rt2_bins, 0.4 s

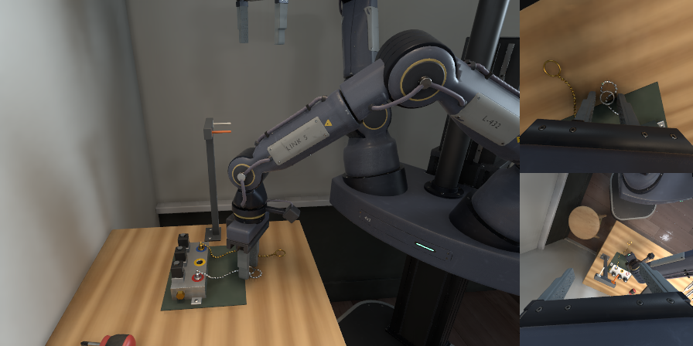R 317 -314 1259, 0 0 -100, 0 100 0, 110. L 467 -171 814, 6 3 -100, 88 47 7, 36. Camera 785 255 1277, -58 -70 -41, -77 63 0

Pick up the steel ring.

0 128 128 128 128 128 128 0 128 128 127 128 128 128 226
